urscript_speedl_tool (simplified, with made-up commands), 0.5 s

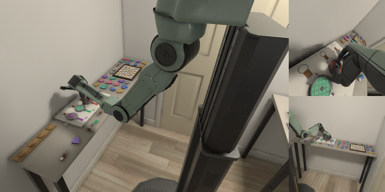R -361 772 951, -2 100 1, 12 -1 99, 13, tips 21 34 128, 25 78 131, 8 54 78, -13 51 69. Base. Camera 787, 2 60 80, 100 -3 0

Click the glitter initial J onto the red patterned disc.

speedl(in_tool([0.003, 0.002, -0.019, 0.00, 0.00, 0.00]), a=5)
rq_move(255)
set_thumb([-0.011, -0.043, 0.021])
set_index([-0.008, 0.044, 0.026])
set_middle([0.000, 0.000, 0.000])
set_ring([0.000, 0.000, 0.000])
set_base([0.000, 0.000, 0.000])
